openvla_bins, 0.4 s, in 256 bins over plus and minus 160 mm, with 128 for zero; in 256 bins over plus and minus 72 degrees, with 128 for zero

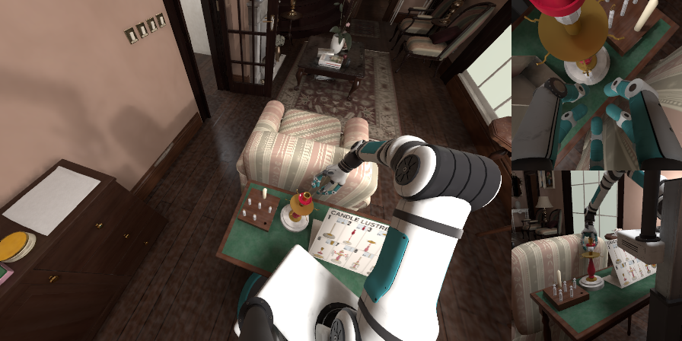R 313 87 831, -44 65 62, 43 -45 78, 40, tips 0 -30 147, 29 -10 147, 13 18 147, -18 25 146, -21 -7 146. Base. Camera 1705, 0 -56 -83

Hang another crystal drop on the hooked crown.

122 111 125 128 145 151 64 128 128 128 128 128 128 128 128 128 128 128 128 128 128 128 128 128 128
